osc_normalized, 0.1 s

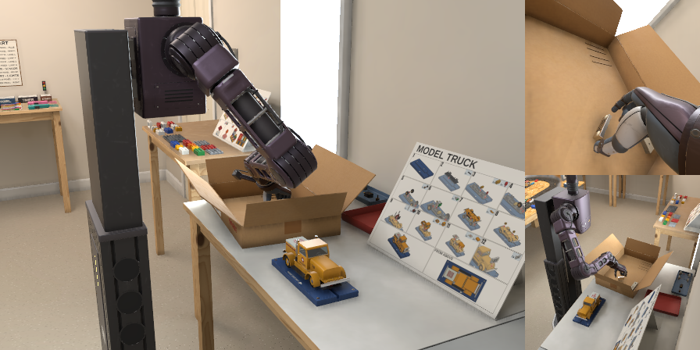R 342 39 40, 0 0 -100, 84 54 0, 38, tips 13 5 105, 13 74 106, 5 37 62, -8 34 56, -18 33 50. Base. Camera -269 -1260 575, 39 88 -28, 91 -41 -1

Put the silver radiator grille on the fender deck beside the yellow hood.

[0.001, -0.001, -0.027, 0.000, 0.000, 0.000, 0.06, 0.000, 0.000, 0.000, 0.000, 0.000, 0.000, 0.000, 0.000, 0.000, 0.000, 0.000, 0.000, 0.000, 0.000, 0.000, 0.000, 0.000, 0.000]
